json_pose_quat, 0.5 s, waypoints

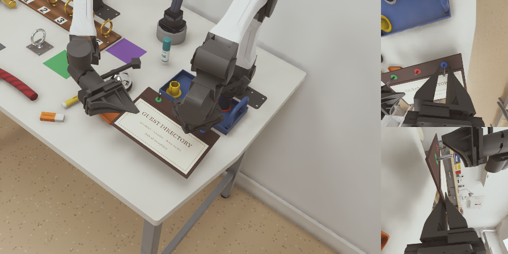R 418 192 105, 21 97 -14, 3 14 99, 4. L 340 356 112, -2 -13 -99, 41 90 -13, 20. Camera 974 633 884, -59 -29 -75, -58 81 13
{"right": {"position": [0.418, 0.192, 0.105], "rotation": [0.072, 0.081, 0.752, 0.651], "gripper": 0.004}, "left": {"position": [0.340, 0.356, 0.112], "rotation": [0.002, 0.209, 0.976, -0.066], "gripper": 0.020}}

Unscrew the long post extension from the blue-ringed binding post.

{"right": {"gripper": 0.000}, "left": {"position": [0.343, 0.357, 0.116], "rotation": [0.039, 0.688, 0.722, -0.054]}}
